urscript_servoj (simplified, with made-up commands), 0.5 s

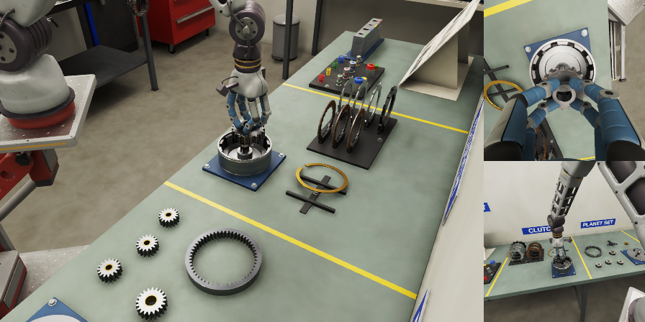R joints 13 36 109 0 35 -138, 719 -114 1001, 0 0 -100, -58 81 0, 12, tips 19 -14 145, 18 14 146, -18 16 146, -18 -16 146. Torso joints 538. Base. Camera 586 -927 1524, 11 78 -62, 99 -15 -1
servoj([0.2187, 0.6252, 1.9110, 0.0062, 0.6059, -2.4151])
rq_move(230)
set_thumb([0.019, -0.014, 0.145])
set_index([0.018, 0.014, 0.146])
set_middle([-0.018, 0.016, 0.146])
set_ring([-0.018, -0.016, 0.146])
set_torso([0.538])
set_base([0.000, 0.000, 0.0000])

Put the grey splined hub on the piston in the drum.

servoj([0.2426, 0.6224, 1.9371, -0.0019, 0.5846, -2.4331])
rq_move(255)
set_thumb([0.018, 0.001, 0.138])
set_index([0.019, -0.008, 0.135])
set_middle([-0.017, -0.007, 0.136])
set_ring([-0.017, 0.007, 0.136])
set_base([0.000, 0.000, 0.0004])
